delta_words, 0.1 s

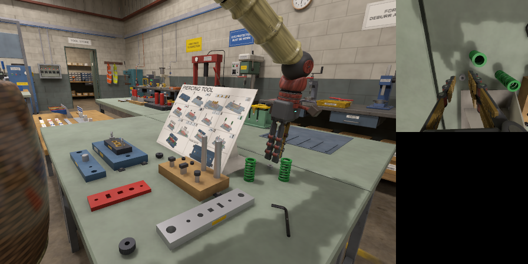R 265 238 619, -6 100 7, -76 0 -66, 34. Base. Camera 1178, 1 26 96, 100 -2 0

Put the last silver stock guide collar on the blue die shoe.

R down 5 tipaway 0
